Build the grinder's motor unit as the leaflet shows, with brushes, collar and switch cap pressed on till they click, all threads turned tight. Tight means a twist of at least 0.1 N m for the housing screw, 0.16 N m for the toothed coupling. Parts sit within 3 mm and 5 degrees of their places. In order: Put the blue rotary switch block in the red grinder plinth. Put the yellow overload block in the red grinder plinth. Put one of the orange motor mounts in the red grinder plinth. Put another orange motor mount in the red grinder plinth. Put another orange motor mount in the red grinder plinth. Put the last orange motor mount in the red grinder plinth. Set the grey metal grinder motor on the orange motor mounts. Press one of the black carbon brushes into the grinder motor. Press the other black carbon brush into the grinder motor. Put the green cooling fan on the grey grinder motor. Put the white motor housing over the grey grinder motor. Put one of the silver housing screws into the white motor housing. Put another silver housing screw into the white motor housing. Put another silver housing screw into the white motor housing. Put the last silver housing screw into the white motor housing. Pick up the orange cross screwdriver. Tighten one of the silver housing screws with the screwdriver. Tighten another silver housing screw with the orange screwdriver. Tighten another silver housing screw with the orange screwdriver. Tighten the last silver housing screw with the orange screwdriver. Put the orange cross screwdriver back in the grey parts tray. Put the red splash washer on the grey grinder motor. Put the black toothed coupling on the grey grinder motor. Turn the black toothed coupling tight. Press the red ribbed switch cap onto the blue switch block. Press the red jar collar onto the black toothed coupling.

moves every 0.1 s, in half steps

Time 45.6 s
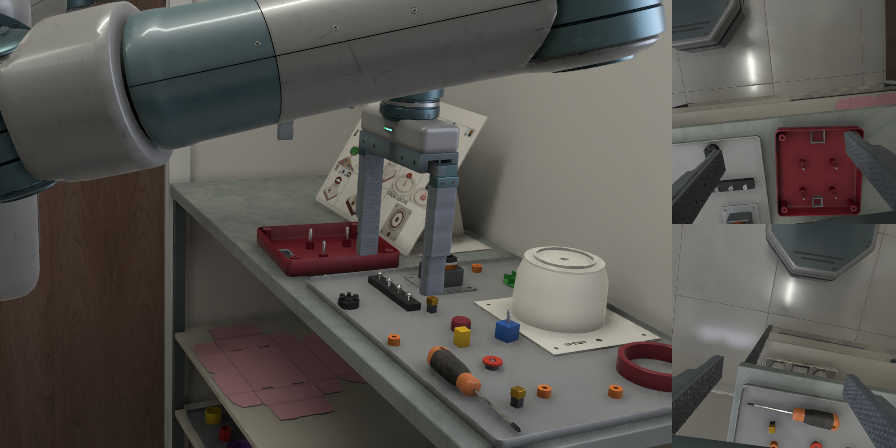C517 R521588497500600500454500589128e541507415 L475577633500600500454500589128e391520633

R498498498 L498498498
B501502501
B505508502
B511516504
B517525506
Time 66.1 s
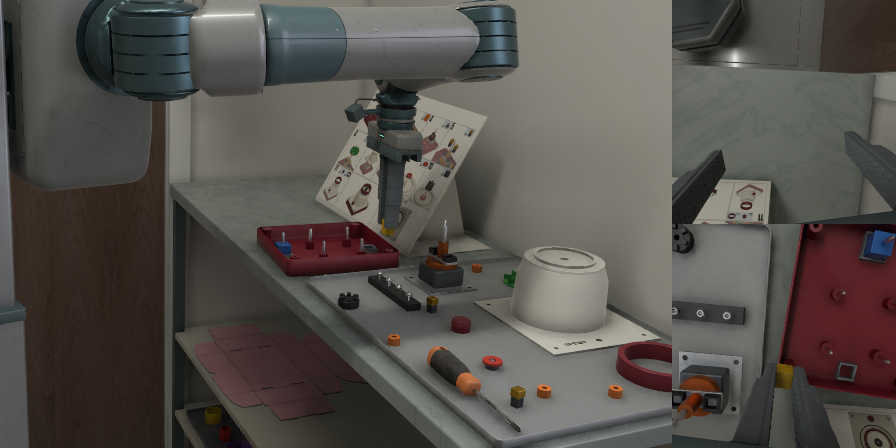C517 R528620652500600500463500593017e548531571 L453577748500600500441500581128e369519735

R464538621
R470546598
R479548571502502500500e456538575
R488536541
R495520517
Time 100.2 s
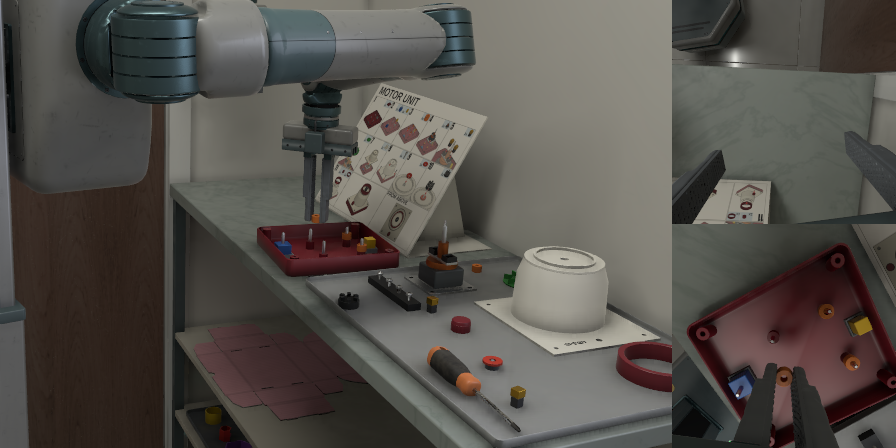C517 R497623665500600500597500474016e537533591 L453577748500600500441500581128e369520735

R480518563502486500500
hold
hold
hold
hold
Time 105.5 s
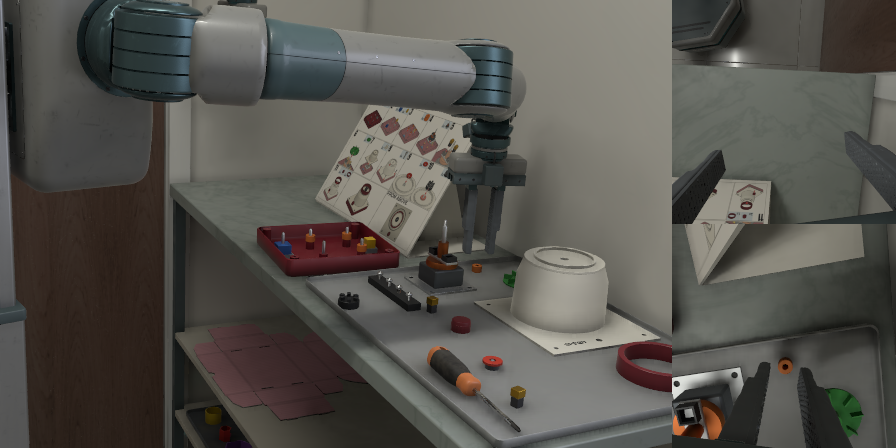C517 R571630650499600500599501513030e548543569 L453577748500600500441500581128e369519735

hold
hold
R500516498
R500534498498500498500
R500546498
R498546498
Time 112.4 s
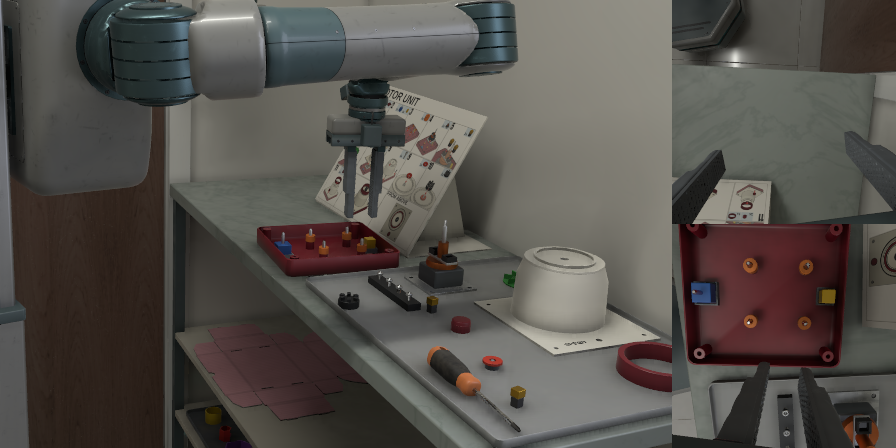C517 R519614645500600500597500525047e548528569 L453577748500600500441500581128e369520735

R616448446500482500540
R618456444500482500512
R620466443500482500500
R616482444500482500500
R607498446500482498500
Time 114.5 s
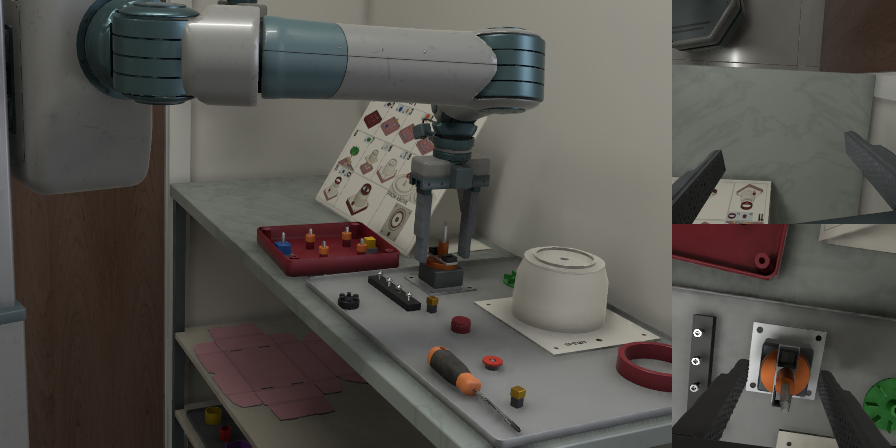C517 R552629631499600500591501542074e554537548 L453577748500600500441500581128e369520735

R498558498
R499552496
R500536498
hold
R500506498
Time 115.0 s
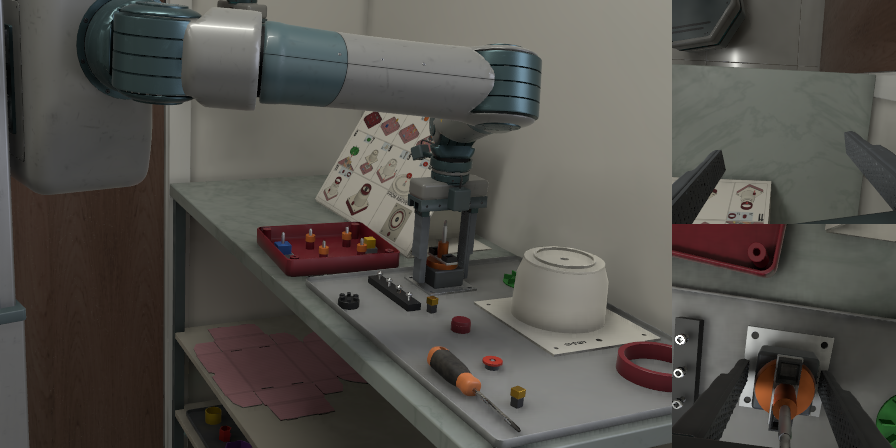C517 R552637631499600500591501542074e553542549 L453577748500600500441500581128e369520735

R498500498500500498472
hold
hold
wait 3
R496478499
R491458502500500500500
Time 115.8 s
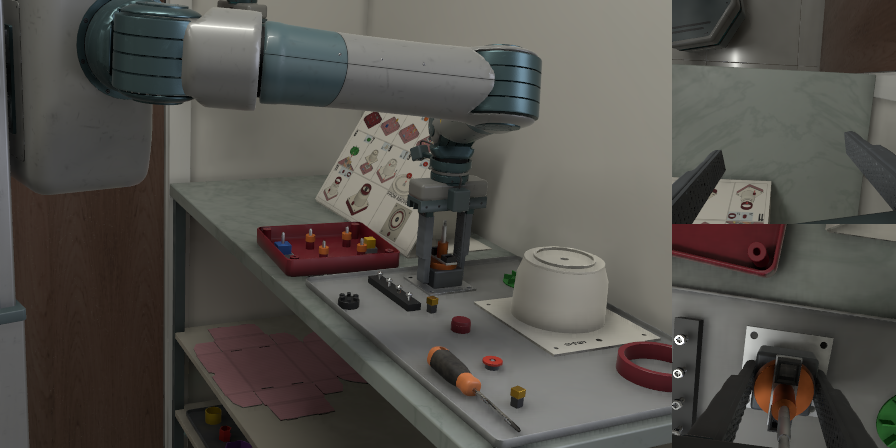C517 R552637631500600500591500542058e553542549 L453577748500600500441500581128e369520735

R472436517
R450420538500502500500e495456538 Le508502501
R423416555e489458561
R404426568500504500500e484466578
R394442578502506500500e478476589
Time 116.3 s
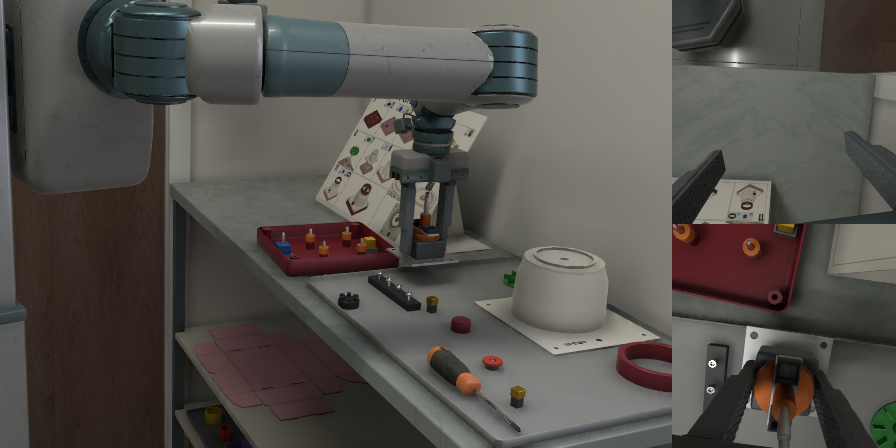C517 R542625638500600500591500541058e552536556 L453577748500600500441500581128e369520735

R390456581e469480600
R388468581502506500500e465486603
R386476581e460496607
R386484581500504500500e456502608 Le508498499
R390494577500504500500e451504603
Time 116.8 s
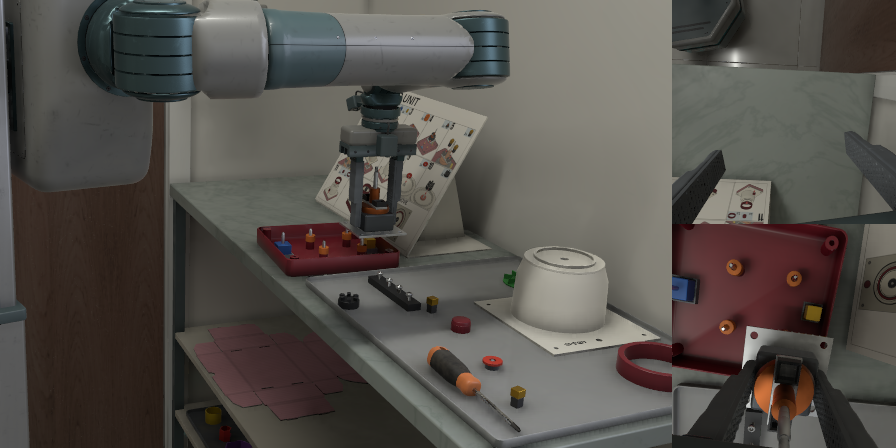C517 R520620655500600500593500537058e546533576 L453577748500600500441500581128e369519735

R405506566500504500500
R428514550
R454512530502502500500
hold
hold
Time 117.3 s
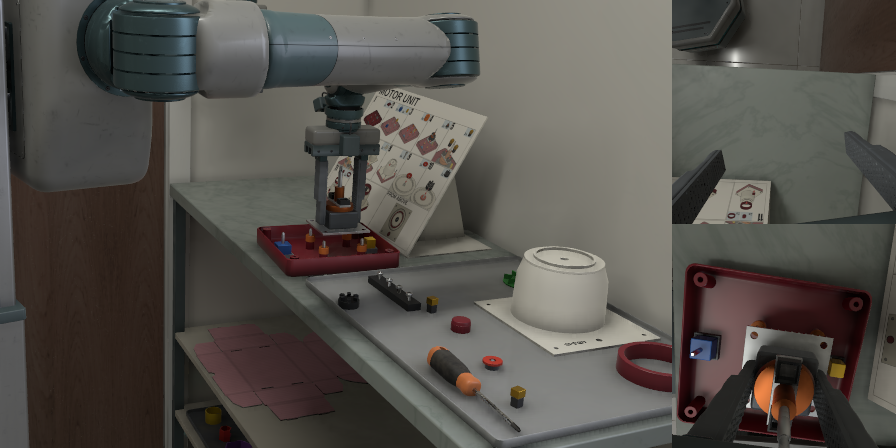C517 R507624665500600500593500536058e539536588 L453577748500600500441500581128e369519735

hold
hold
hold
hold
hold
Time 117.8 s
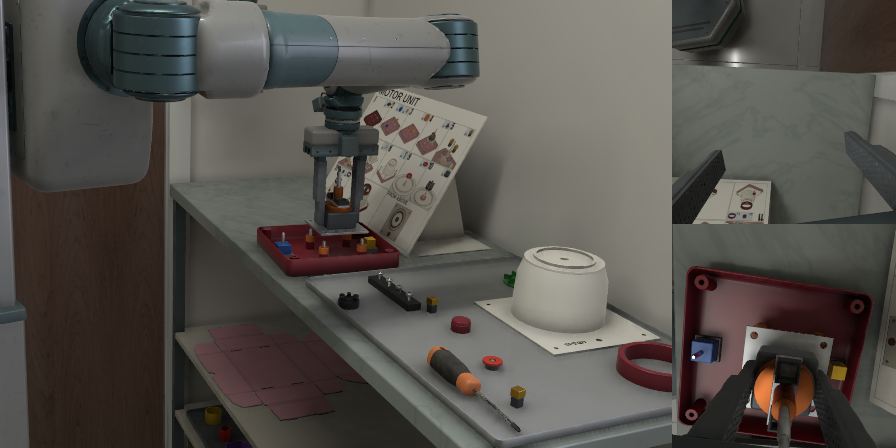C517 R507624665500600500593500535058e539536589 L453577748500600500441500581128e369519735

R499492496
R499498496
R499502496
R500506498
R500506498
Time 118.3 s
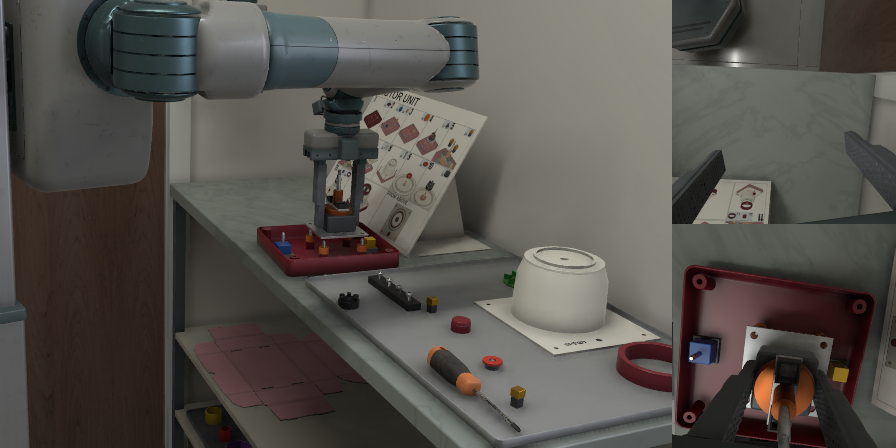C517 R507626665500600500593500535058e539537589 L453577748500600500441500581128e369519735

R500506498
R499504496
R499504496
R499506496
R499506496
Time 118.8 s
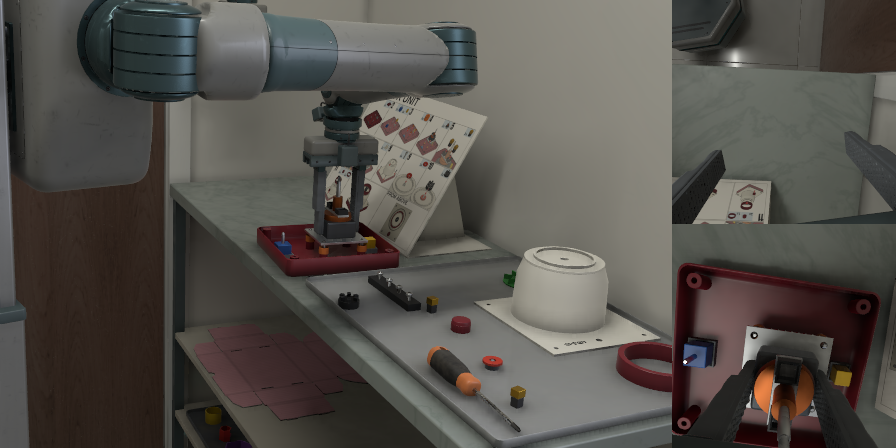C517 R507629665500600500593500535058e539539589 L453577748500600500441500581128e369519735

R498506498
R498502498
hold
R499496496
hold
hold
R498490498
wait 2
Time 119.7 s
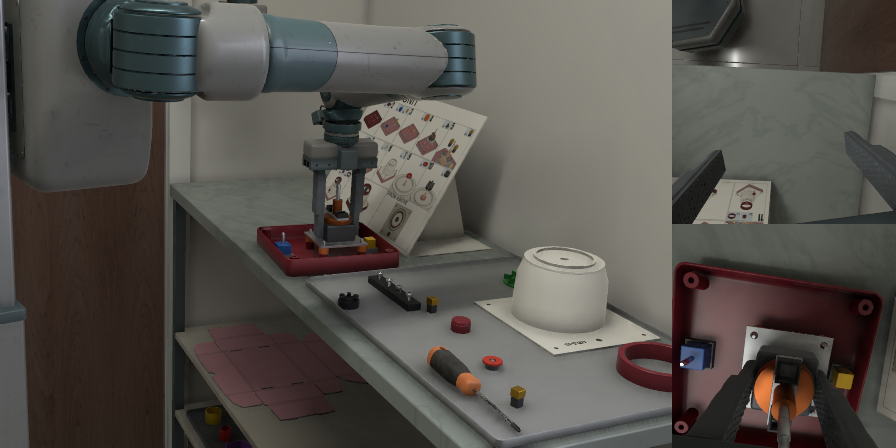C517 R507630665500600500594500535058e538540589 L453577748500600500441500581128e369519735

hold
R499490496
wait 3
R498498498500500500510
R498498498500500500508
R499500496
hold
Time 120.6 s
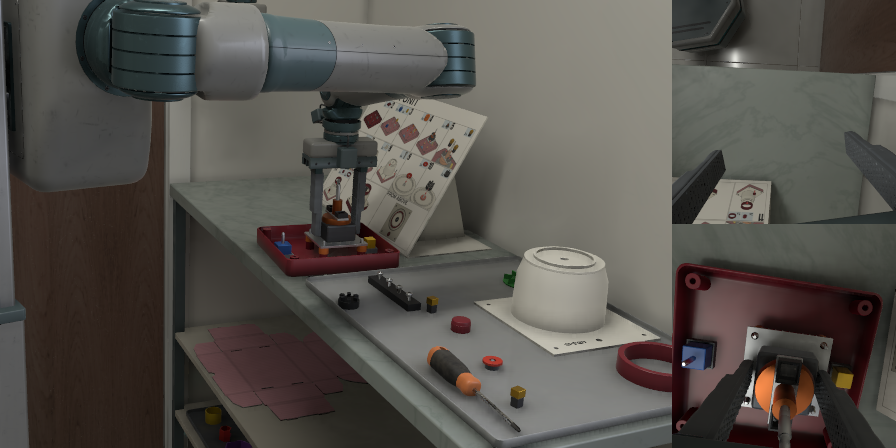C517 R506630665500600500594500535066e538540589 L452577748500600500441500581128e369519735

hold
hold
hold
hold
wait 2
R500486498
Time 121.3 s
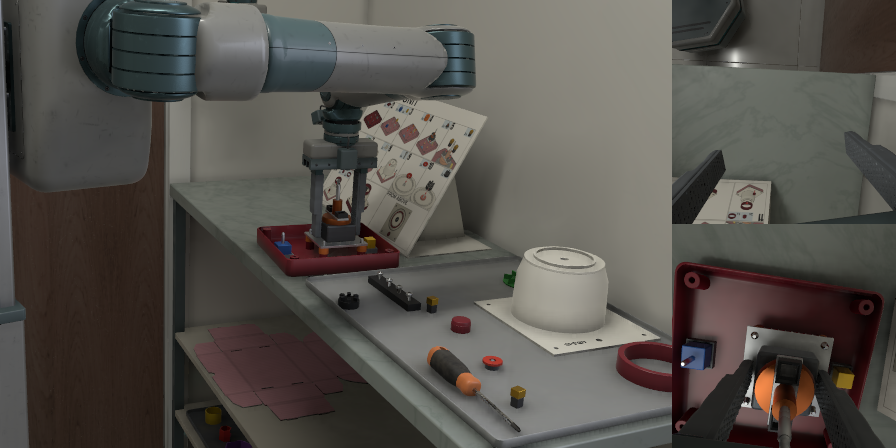C517 R506630665500600500593500535066e538540589 L453577748500600500441500581128e369519735

R501472496
R501454496
R499440496
R501432494
R503432486
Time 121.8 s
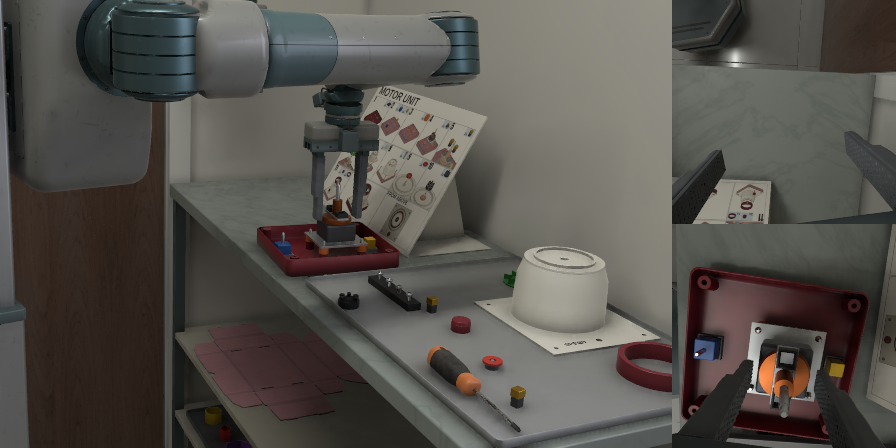C517 R507621665500600500594500535066e539535588 L453577748500600500441500581128e369519735

R514442458
R527452430500498500500
R539464397500496500500
R547474376500494500500
R551484365500492500500e549482377
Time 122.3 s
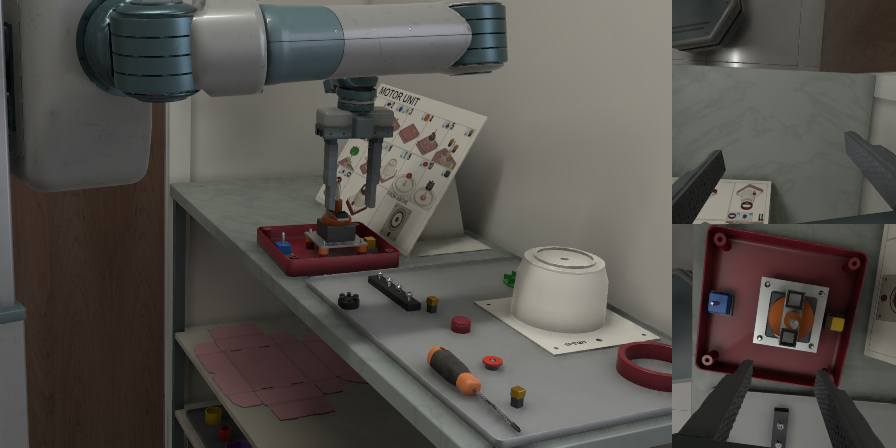C517 R513613649500600500593500537066e546529575 L453577748500600500441500581128e369519735

R554492361500492500462
R554496359500492500500
R554500359500492500500
R552502359498492500500
R552504359498492500500
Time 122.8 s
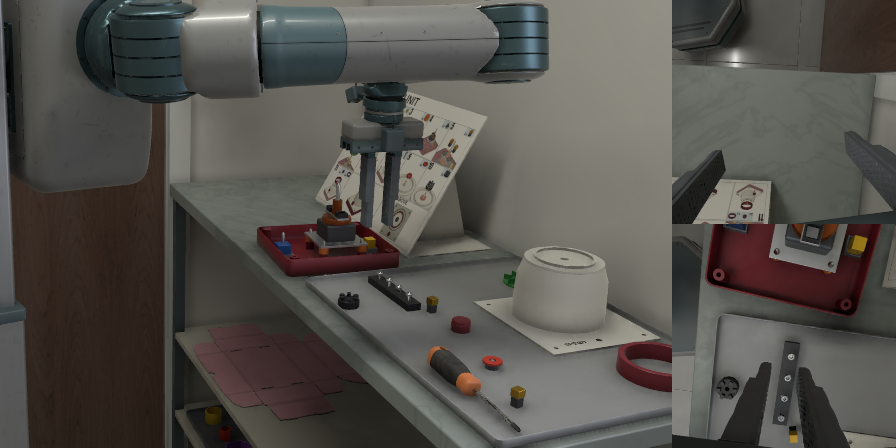C517 R524612622501600501590499543028e554527547 L453577748500600500441500581128e369519735

R552506359498492500500e508502357
R552508359498492502500e501502352
R554510359498492502500e493504352
R554510359500492500500e483506350
R554512359500492500500
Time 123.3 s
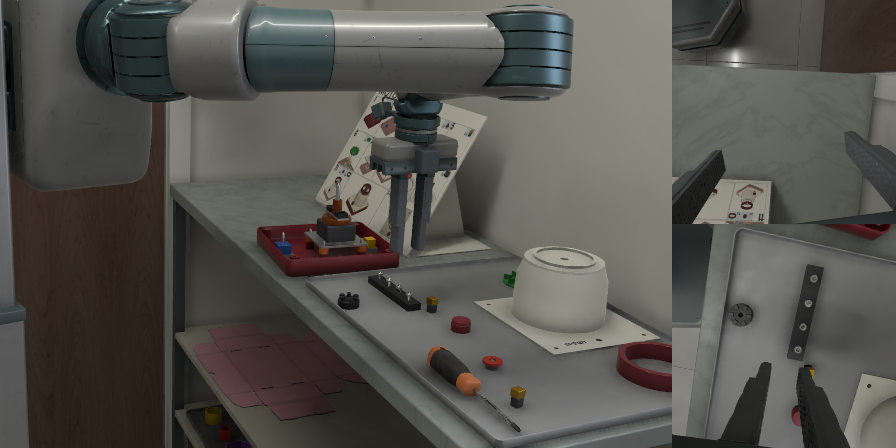C517 R534614595500600501588499548028e554528517 L453577748500600500441500581128e369519735

R552512359500492500500
R552512359498492500500
R554514359498494500500
R554516359498494500500
R552518361498492500500
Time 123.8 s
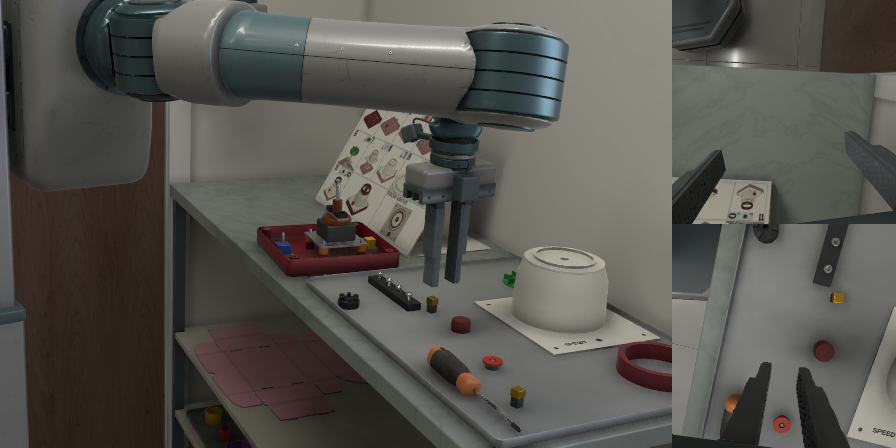C517 R545617568500600501585500552028e545531486 L453577748500600500441500581128e369519735

R552518361498492500500
R552518361498492498500
R552520361500492498500
R552522361500492498500
R552524363500492500500
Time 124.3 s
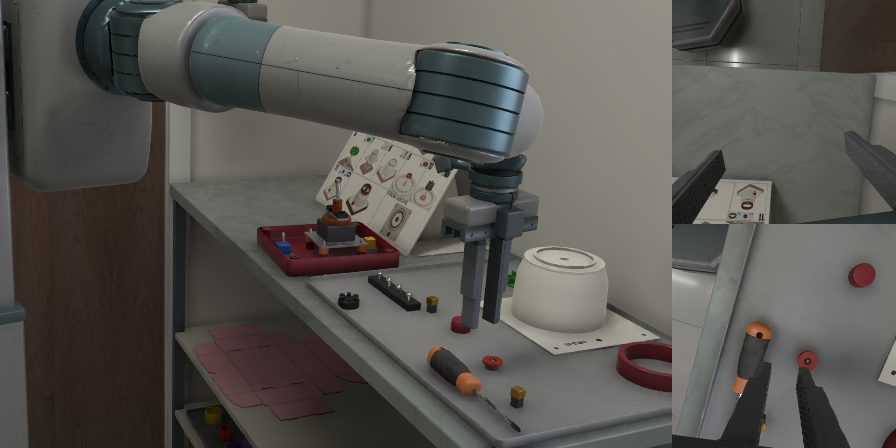C517 R556622541500600501582499557028e530535463 L453577748500600500441500581128e369519735

R551528365498494500500
R546532380498494500500
R539532399
R524524433
hold
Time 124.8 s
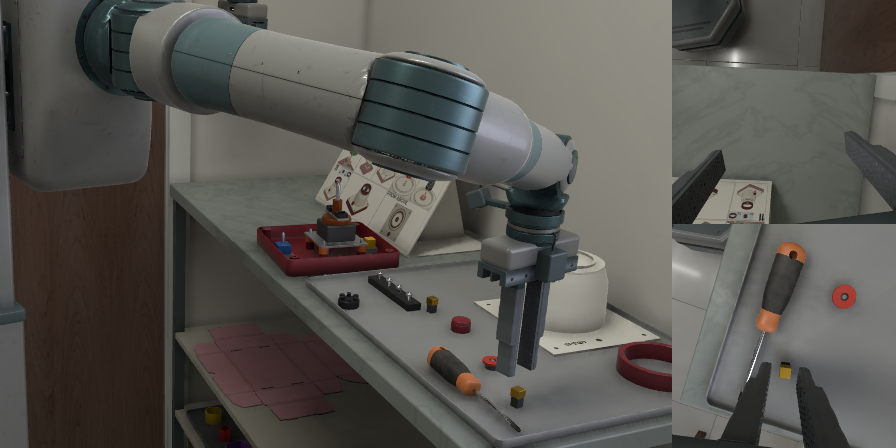C517 R564628520500600501580500559028e519537452 L453577748500600500441500581128e369519735

hold
hold
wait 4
R498498502
hold
hold
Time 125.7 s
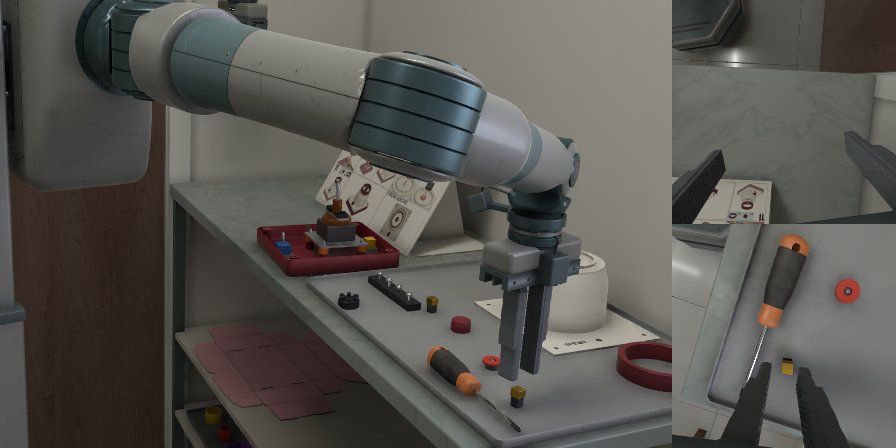C517 R564628520500600500580500559028e518537451 L453577748500600500441500581128e369519735

hold
hold
R500514502500494500500
R502530502500490500500
R504542503500490500500
R502542502
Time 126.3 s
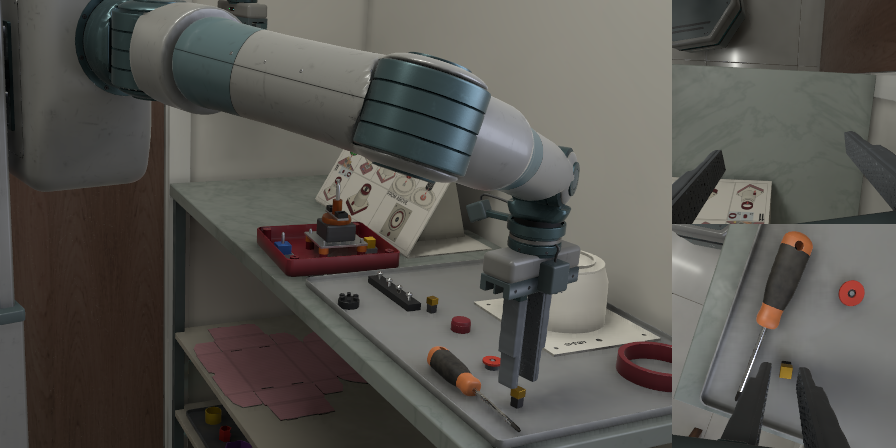C517 R564632520500600500578500562028e520537452 L453577748500600500441500581128e369519735

R500530500
hold
hold
R498498500500500500472
R498498500
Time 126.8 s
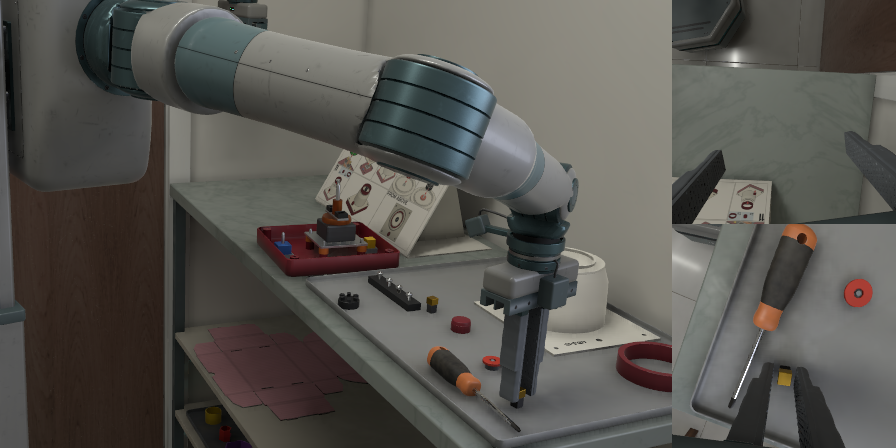C517 R564636520500600500577500563013e521537453 L453577748500600500441500581128e369519735

hold
hold
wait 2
R495480505
R491460517
R480442545500502500500
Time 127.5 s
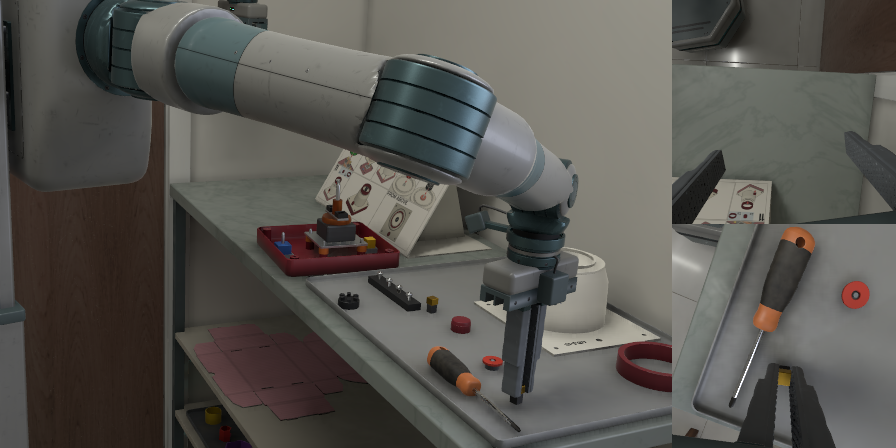C517 R564634521500600500577500563013e521537453 L453577748500600500441500581128e369519735

R468434575500504500500
R457432604500506500500e550484550 Le504500499
R449436621500508500500
R443440632500508500500
R440440637500510500500
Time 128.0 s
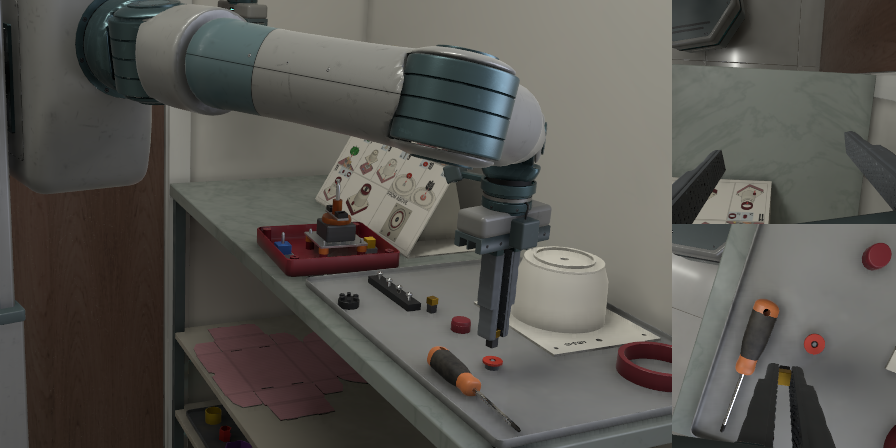C517 R557622540500600500580499560013e529535462 L453577748500600500441500581128e369519735

R441448636500508500500
R441452636500508500500
R441456636500508500500e573470623
R440458637500508500500e569468633
R442460638502510500500e562466639
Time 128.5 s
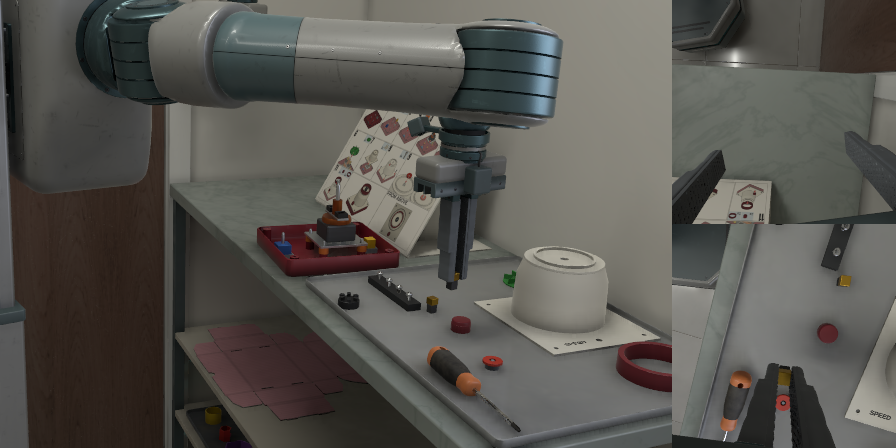C517 R546612567501600499583500555013e543529484 L453577748500600500441500581128e369519735

R440462637502510500500
R440462637502508500500
R440464639502508500500
R440464639502508500500e528470658
R440466639502508500500
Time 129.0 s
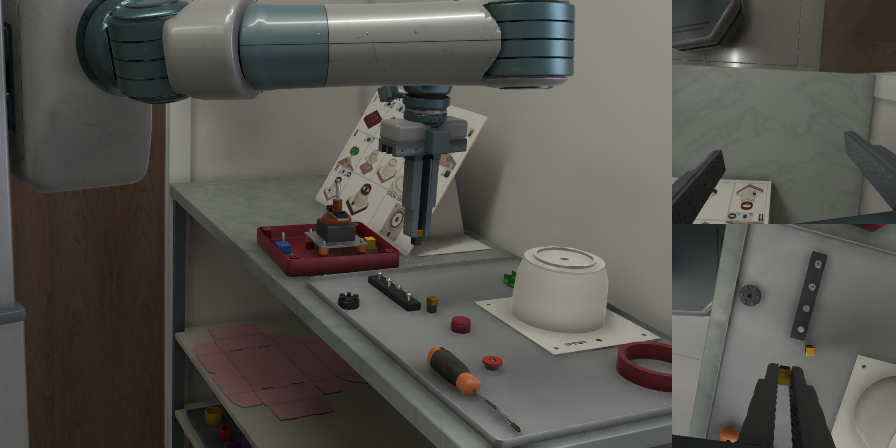C517 R535605595501600499587500550013e553523513 L453577748500600500441500581128e369519735

R440468637502508500500
R440470637500508500500
R440472637500510500500
R440472639502510500500e484482654
R440474639502508500500e474482652
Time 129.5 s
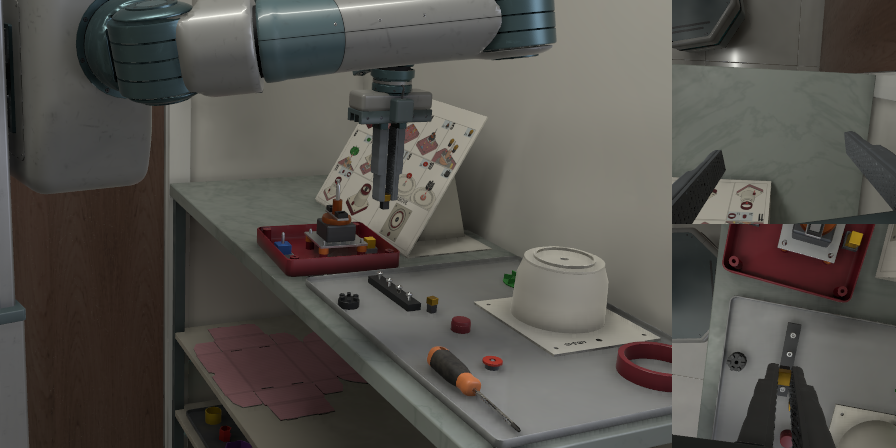C517 R524599622501600499590500545013e553519544 L453577748500600500441500581128e369519735

R440476639502508500500e467484646
R442478640502508500500e456488649
R442482640502508500500
R442486640502508500500
R441492636502508500500
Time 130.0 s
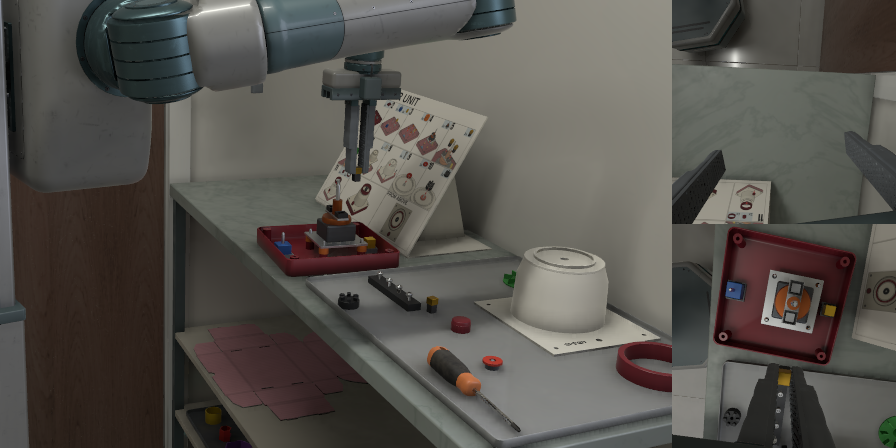C517 R513596651500600499592500540013e545516573 L453577748500600500441500581128e369519735

R447504622502508498500
R455516602502506498500
R471540568
R485562538
R494578513
